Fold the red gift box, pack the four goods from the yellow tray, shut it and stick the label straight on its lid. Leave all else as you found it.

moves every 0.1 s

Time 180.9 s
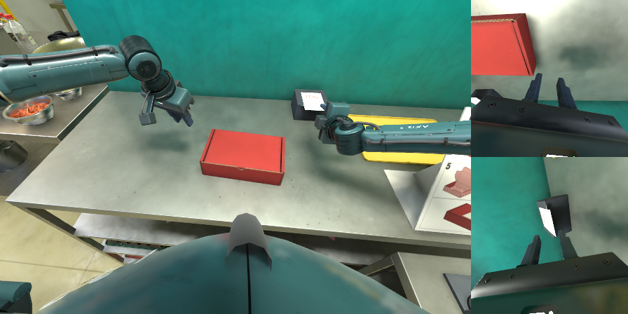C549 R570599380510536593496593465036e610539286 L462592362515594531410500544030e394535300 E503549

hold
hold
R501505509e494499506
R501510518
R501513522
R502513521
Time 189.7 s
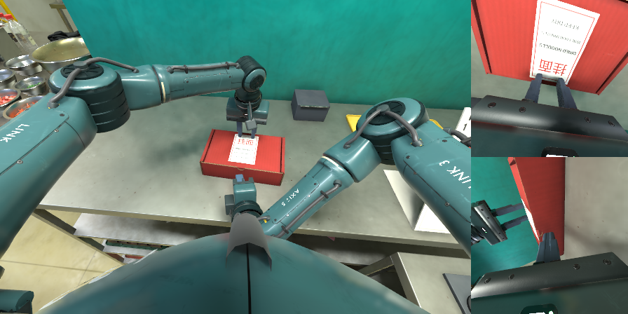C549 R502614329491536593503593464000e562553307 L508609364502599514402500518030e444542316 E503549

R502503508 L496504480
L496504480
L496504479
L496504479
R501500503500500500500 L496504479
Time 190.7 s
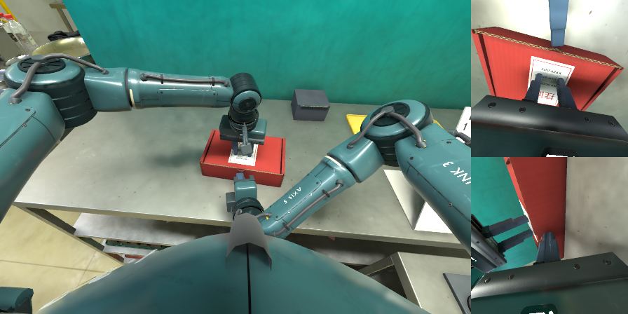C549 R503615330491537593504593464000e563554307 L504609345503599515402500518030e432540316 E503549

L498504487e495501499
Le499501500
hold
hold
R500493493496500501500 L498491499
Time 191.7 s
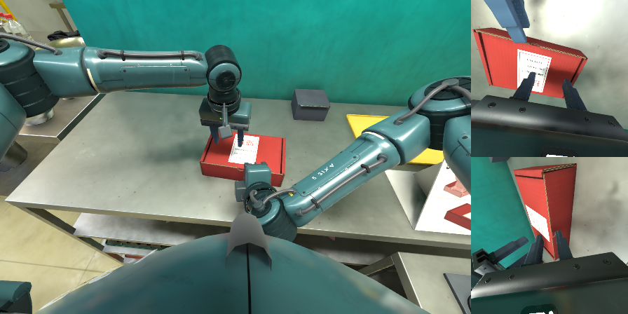C549 R509603326489555583500583445030e577541306 L492595345503599514402500519059e420533313 E503549

R524469502484500503540 L460471513
R522471502486500503540 L463473513
R514482501491500502532 L476483508
R505493501 L491494503
hold
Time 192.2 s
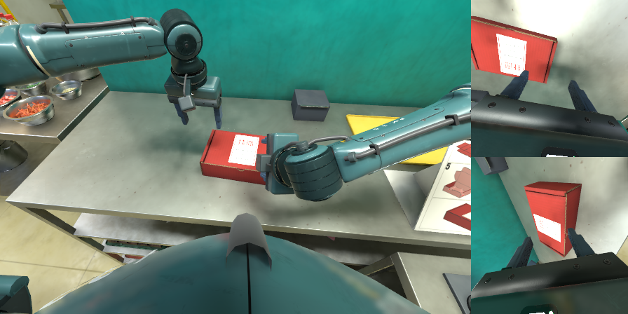C549 R517592327487570571497571429075e594528298 L477585350503599514402500519080e409528309 E503549

hold
hold
hold
hold
hold
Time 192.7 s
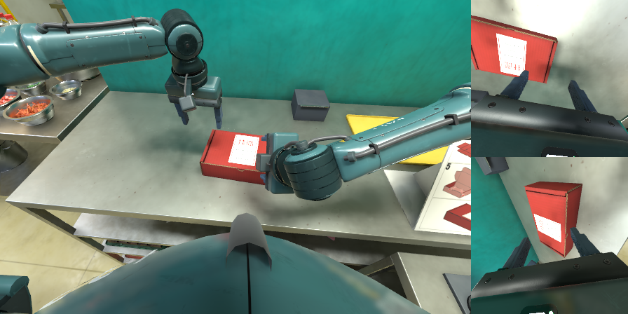C549 R517592327487570571497571430080e594528298 L477585350502599514402500519080e409528309 E503549

hold
hold
hold
hold
hold
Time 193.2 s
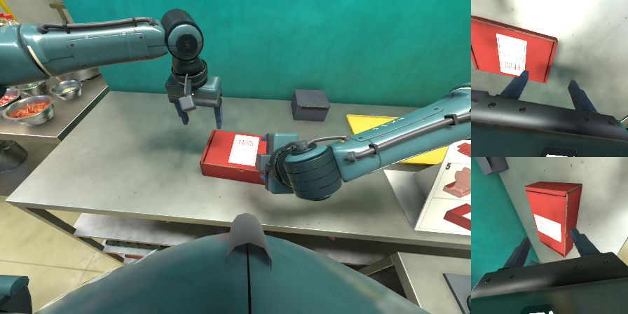C549 R517592327487570571497571430080e594528298 L477585350502599514402500519080e409528309 E503549

done
